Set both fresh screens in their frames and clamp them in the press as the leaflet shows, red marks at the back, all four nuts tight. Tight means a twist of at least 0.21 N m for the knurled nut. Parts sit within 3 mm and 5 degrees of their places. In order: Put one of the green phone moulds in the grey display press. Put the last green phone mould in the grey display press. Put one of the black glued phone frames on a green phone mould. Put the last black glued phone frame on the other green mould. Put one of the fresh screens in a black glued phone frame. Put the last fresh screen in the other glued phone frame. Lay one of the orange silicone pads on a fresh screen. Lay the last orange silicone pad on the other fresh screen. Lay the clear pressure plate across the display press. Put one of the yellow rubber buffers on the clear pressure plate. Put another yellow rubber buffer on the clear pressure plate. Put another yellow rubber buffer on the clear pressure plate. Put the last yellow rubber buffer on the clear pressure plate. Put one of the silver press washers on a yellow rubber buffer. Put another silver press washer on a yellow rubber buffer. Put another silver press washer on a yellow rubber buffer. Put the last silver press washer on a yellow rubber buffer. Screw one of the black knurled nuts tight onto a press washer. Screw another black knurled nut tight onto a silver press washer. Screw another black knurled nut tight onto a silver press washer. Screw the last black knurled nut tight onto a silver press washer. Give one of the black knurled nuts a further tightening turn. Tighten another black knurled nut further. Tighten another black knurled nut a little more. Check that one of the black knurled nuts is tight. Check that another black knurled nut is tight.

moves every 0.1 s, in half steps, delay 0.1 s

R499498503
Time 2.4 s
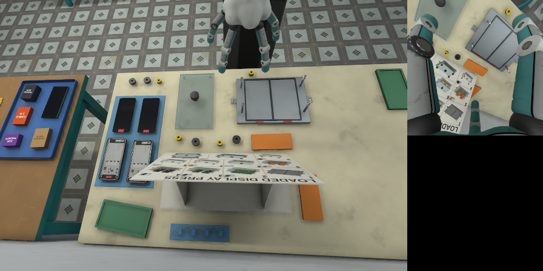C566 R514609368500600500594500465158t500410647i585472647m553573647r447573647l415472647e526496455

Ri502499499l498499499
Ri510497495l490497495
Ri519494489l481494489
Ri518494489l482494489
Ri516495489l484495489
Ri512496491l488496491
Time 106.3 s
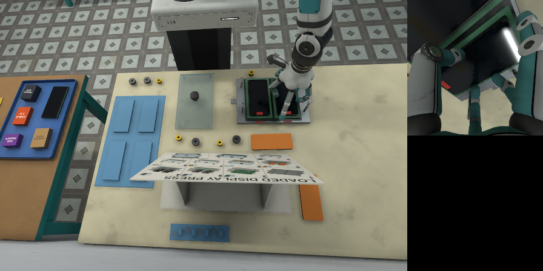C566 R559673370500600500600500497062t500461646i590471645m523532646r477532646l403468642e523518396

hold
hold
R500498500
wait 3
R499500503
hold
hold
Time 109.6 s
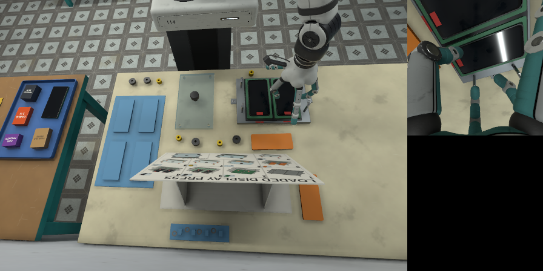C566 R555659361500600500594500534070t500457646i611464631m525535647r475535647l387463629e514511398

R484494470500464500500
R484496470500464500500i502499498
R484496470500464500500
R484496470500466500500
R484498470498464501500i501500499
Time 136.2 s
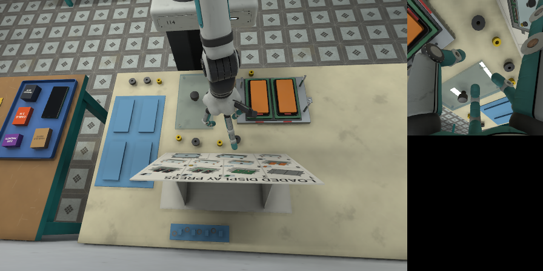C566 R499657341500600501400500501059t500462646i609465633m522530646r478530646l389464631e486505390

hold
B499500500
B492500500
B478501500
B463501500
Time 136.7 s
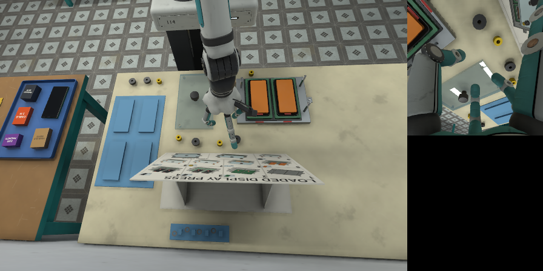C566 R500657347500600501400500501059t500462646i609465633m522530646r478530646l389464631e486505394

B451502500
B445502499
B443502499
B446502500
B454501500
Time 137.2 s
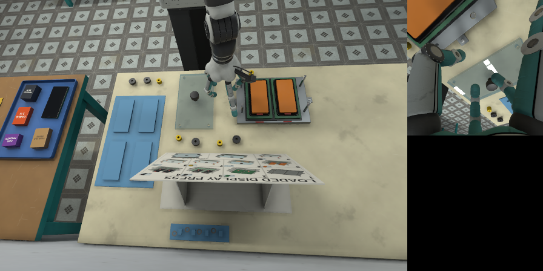C566 R501656375500600500400500502059t500462646i609465633m522530646r478530646l389464631e488505423

B466501500
B481501500
hold
hold
hold
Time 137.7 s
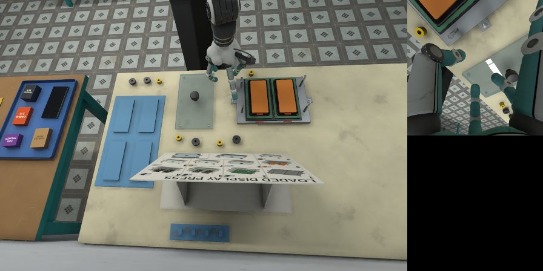C566 R502657384500600500400500502059t500462646i609465633m522530646r478530646l389464631e488505432

hold
hold
hold
hold
hold
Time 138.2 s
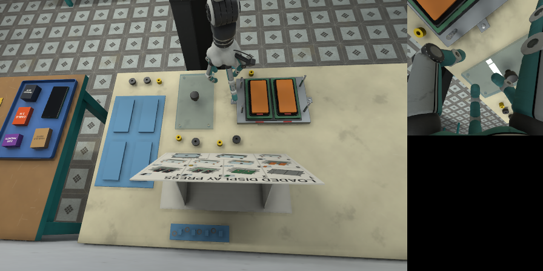C566 R502657384500600500400500502059t500462646i609465633m522530646r478530646l389464631e488505432

R480498497
R461496491
R441502484
R430510479
R422518478
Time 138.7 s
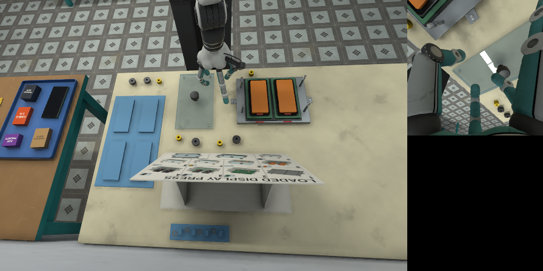C566 R490658380500600501400500502059t500462646i609465633m522530646r478530646l389464631e483506430

R422520476
R432522479
R447522485
R464522492
R478520496
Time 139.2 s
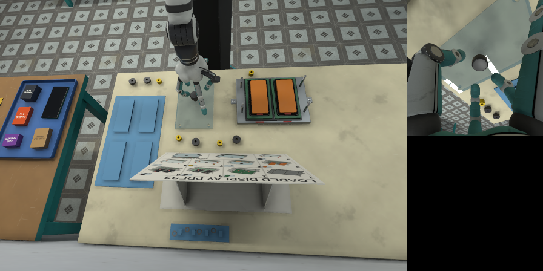C566 R474664375500600501400500502059t500462646i609465633m522530646r478530646l389464631e475511422

R489512497
R496502500
hold
hold
R499514503
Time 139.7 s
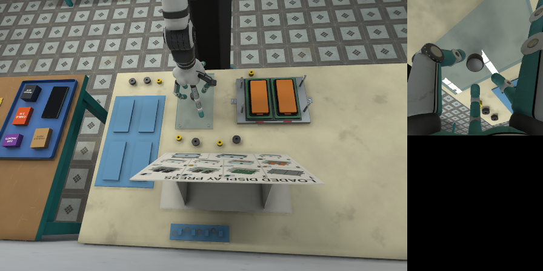C566 R473666374500600500400500502059t500462646i609465633m522530646r478530646l389464631e475512421

R499528503
R499528503
R499522503
R499516503
R498510501
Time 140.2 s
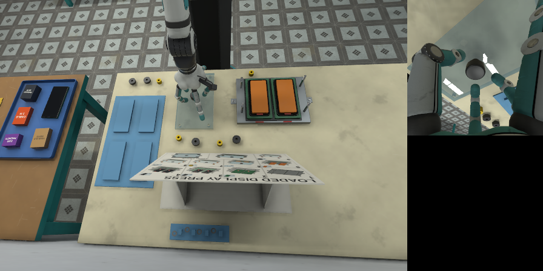C566 R473673375500600501400500502059t500462646i609465633m522530646r478530646l389464631e474517415

R498504501
hold
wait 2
Rt500503500m498498500r502497500l498499498
Rt500506500m496495500r504494500
Rt500509500m494493500r506492500
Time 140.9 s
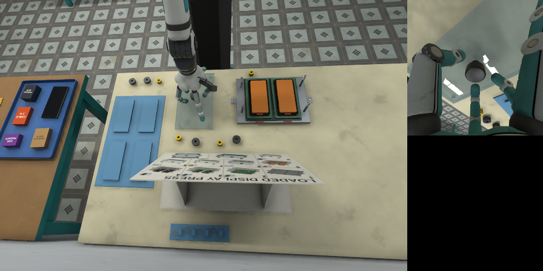C566 R473673374500600500400500502054t500465646i609465633m521529646r480528647l389464631e474517415

Rt500510500m493491500r506491500
Rt500511500m493491500r507491500
Rt500506500m497495500r501498500
Rt500507497i503499498m496494497r505494497l501500500
Rt500516491i500499500m491488492r509487492l503501502
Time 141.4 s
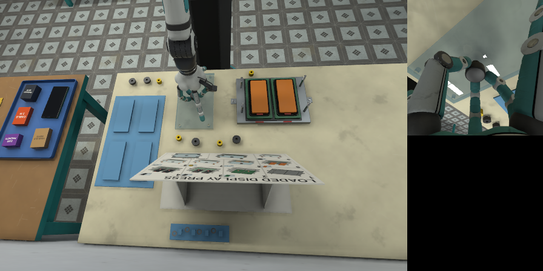C566 R473673374500600500400500502031t500477646i609465633m514519646r486519646l389464631e474517415

Rt500525484i497501502m486481487r515480486l505502504
Rt500526483i494502505m486480486r514480486l505502504
Rt500523486i494502505m488482488r513483488l504501503
Rt500517490i494502505m491487492r509487492l503501502
Ri494502505
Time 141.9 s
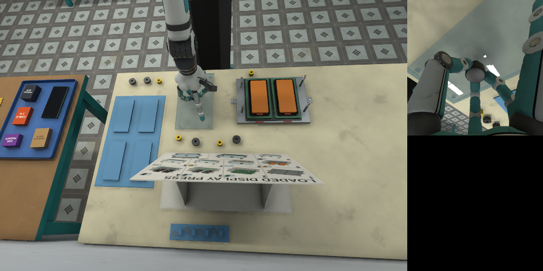C566 R473673375500600501400500502027t500479645i604466637m513518645r488517645l401468640e474517415

hold
hold
R498484501
R498466501
R498448501t500519490m490485491r511486491l497499498
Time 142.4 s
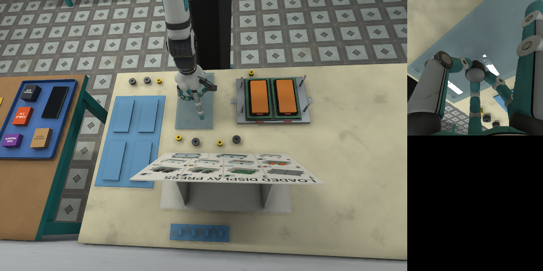C566 R473670374500600500400500502027t500479645i600468640m513518645r488517645l404469642e475515417

R499432503500498500500t500521487m489483489r512484489
R508418502500494500500t500524485m487481487r513482487
R518416500500488500500t500525484m486480486r514481486
R534436500500478500500m486481486
R549458499500468500500
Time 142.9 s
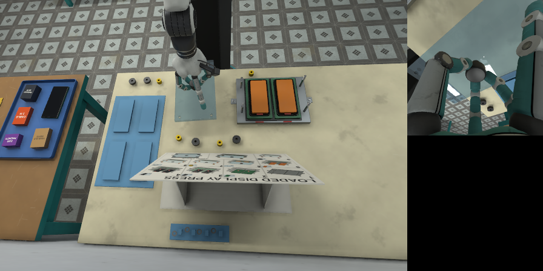C566 R477652374500600500400500492026t500479645i600468640m513518645r488517645l403469642e477505432

R558474499500464500500
R557480497500464500500
R556484499502464499500
R556486499501464497500
R557490497499464498500
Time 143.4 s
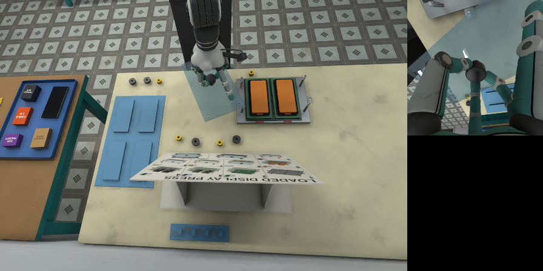C566 R494648373500600501409500458026t500479645i600468640m513518646r489517645l403469642e483504434

R557492497499464498500
R556492499500464500500
R556492499500464500500
R555494498499464498500
R555496498499464498500
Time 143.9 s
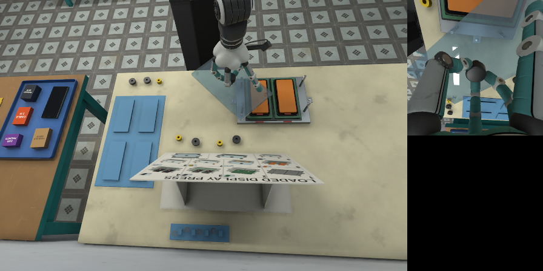C566 R510647372499600500429500430026t500479645i600468640m513518646r489517645l403469642e490505434

R555496498500464500500
R556496499502464499500
R556496499501464497500
R556498499499464498500
R556498499499464498500
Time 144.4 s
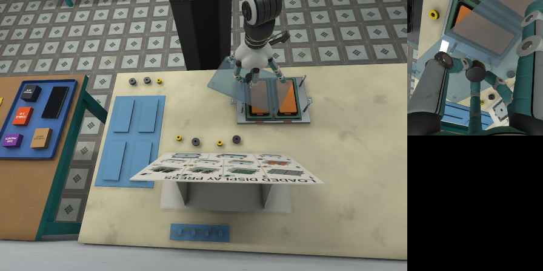C566 R528647372499600500460500408026t500479645i600468640m513518646r489517645l403469642e497507432

R556500499500464500500
R555500498500464500500
R553502497499466498500
R546502498499470498500
R538504500499476498500
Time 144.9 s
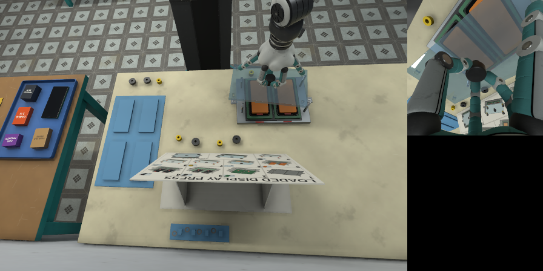C566 R542649371499600500490500400026t500479645i600468640m513518646r489517645l403469642e505511430

R528504501499482498500
R519504501500486500500
hold
R501496502
hold
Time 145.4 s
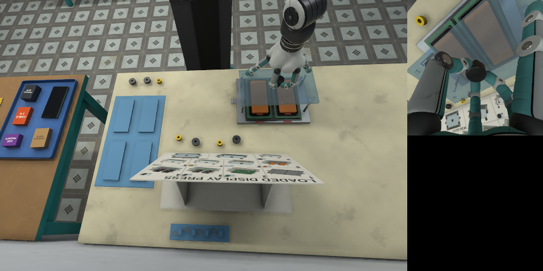C566 R546651370499600500499500400026t500479645i600468640m513518646r489516645l403469642e508513429

hold
hold
R496498502
R495502503500502500500
R495506503500504500500
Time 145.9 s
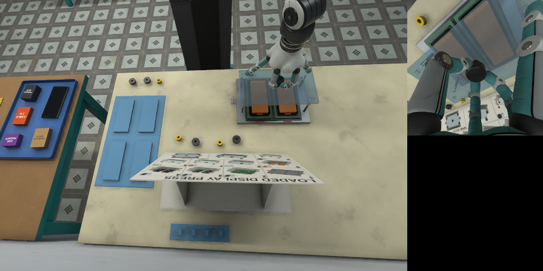C566 R546652371499600500498500400026t500479645i600468640m513518646r489516645l403469642e508514428

R496508505
hold
hold
R498494501
hold
hold
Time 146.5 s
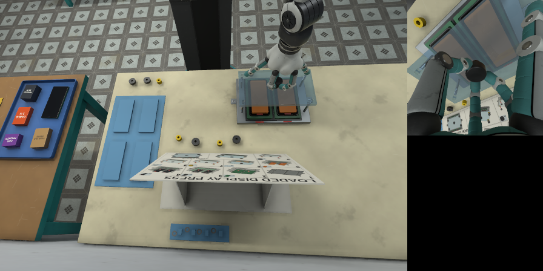C566 R545653371499600500497500400026t500479645i600468640m513518646r489516645l403469642e508514428

R498496501
R498500501t501524485m486480486
R498514501
R498526501
R498528501
R499526503
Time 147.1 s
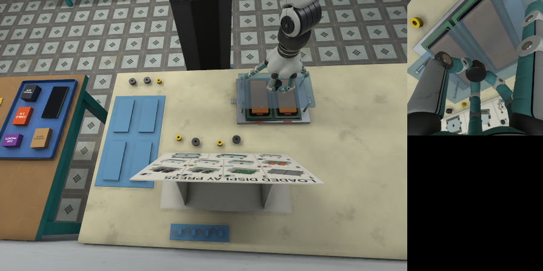C566 R545658370499600500497500400026t500479645i599468640m513518646r489516645l403469642e510517425

R497520504
R496514502499500498500
R498508501
R499506503t501524485r513481486
R499500503t501524485
